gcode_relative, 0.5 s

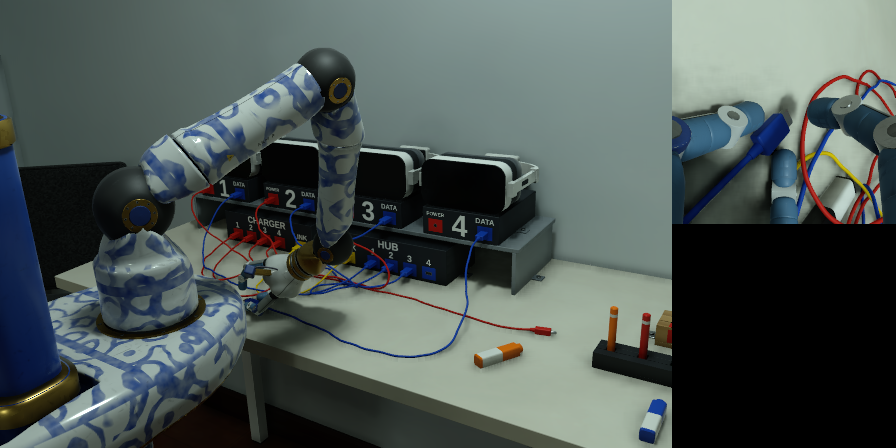R 398 125 22, -5 82 -57, 82 36 45, 33, tips 0 -23 145, 22 13 147, -22 13 147. Base. Camera -521 -792 612, 75 57 -33, 58 -81 -6

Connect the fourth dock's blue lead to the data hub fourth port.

G91 G1 X-0.2 Y0.1 Z3.4 A0.0 B0.0 C0.0 S31.3
M100 (thumb) 0.0 3.5 0.3
M100 (index) -3.5 -2.7 -0.1
M100 (middle) 2.6 -1.6 -0.1
